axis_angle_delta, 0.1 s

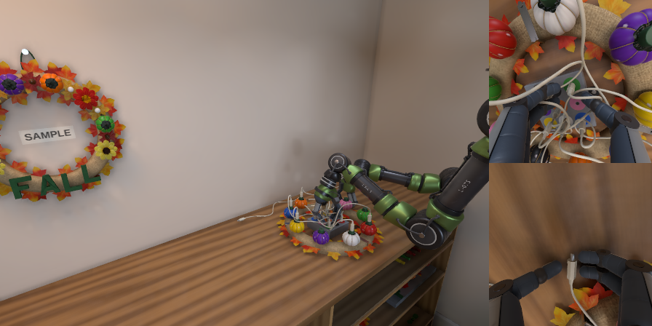R 642 29 0, 4 -1 -100, -98 21 -4, 22, tips 0 -20 130, 12 19 131, -12 19 131. L 518 304 79, -8 -15 -99, 37 91 -17, 30, tips 0 24 146, 12 -23 147, -12 -23 147. Base. Camera -89 1071 630, 81 -50 -31, -53 -85 -3

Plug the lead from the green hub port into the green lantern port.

right position: -0.1 0.0 -0.4; rotation: 0.86 -0.50 0.12 0.1; gripper: 2.3; thumb: 0.0 0.0 0.0; index: 0.0 0.0 0.0; middle: 0.0 0.0 0.0
left position: 0.0 0.0 0.0; gripper: 3.1; thumb: 0.0 0.0 0.0; index: 0.0 0.0 0.0; middle: 0.0 -0.1 0.1
base: 0.0 0.0 0.0
